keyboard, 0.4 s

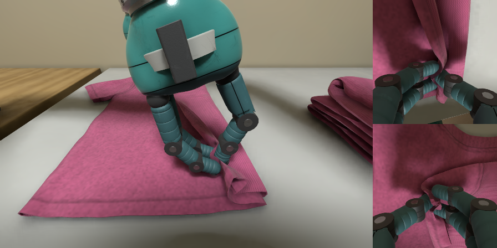R -64 128 404, 21 96 16, 91 -25 32, 0, tips 0 -9 145, 12 5 146, -12 2 147. L 32 131 128, 31 95 -6, 95 -31 1, 0, tips 0 8 145, 12 -3 147, -12 -3 147. Base. Head 0 34. Camera 159, 0 56 83, 100 0 0

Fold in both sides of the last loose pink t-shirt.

R> a1 L> a1
